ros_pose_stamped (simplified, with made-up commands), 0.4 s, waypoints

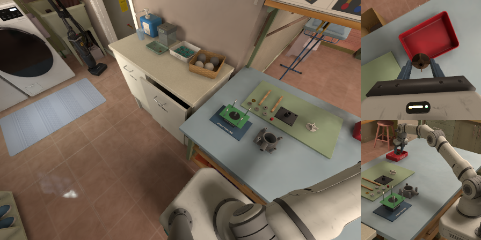R 809 -287 84, 27 -11 -96, -35 -94 1, 49. Base. Camera -26 197 626, 38 37 -85, 69 -72 0
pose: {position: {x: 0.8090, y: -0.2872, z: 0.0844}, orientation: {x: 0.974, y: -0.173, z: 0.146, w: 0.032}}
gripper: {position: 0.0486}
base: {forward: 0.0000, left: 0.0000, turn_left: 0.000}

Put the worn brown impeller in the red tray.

pose: {position: {x: 0.8211, y: -0.3022, z: 0.0755}, orientation: {x: 0.969, y: -0.186, z: 0.160, w: 0.034}}
gripper: {position: 0.0419}
base: {forward: 0.0001, left: 0.0000, turn_left: 0.000}
